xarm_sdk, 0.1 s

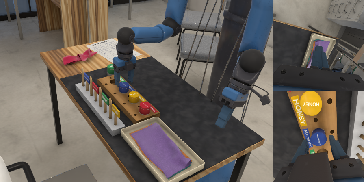R 457 -137 83, 0 0 -100, 100 -4 0, 61. L 412 384 188, 40 6 -91, 90 12 41, 0. Base. Camera 1084 809 790, -50 -67 -56, -82 57 6
right.set_servo_cartesian([456.9, -136.8, 83.3, 179.8, -0.1, 87.5])
right.set_gripper_position(548)
left.set_servo_cartesian([411.7, 384.0, 188.2, 155.9, -0.1, 97.7])
left.set_gripper_position(0)
base.move(0.0, 0.0, 0.0)

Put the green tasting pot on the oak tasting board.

right.set_servo_cartesian([453.5, -152.5, 95.0, 179.8, -0.1, 87.5])
right.set_gripper_position(612)
left.set_servo_cartesian([411.7, 383.9, 188.2, 155.9, -0.1, 97.7])
base.move(-0.1, 0.1, 0.0)
